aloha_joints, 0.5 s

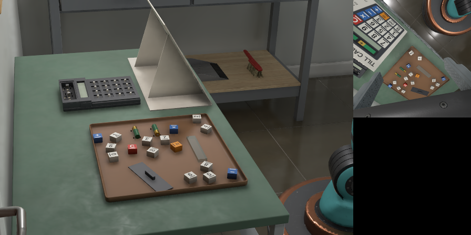R joints 16 -11 83 0 108 -73, 479 -124 401, 0 -1 -100, -84 55 0, 110. Base. Camera 925 1364 791, -19 -86 -46, -98 21 2
[0.286, -0.200, 1.453, -0.004, 1.883, -1.279, 1.00, 0.000, 0.000, 0.000]

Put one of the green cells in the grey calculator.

[0.255, -0.197, 1.434, -0.001, 1.903, -1.303, 1.00, 0.000, 0.000, 0.000]
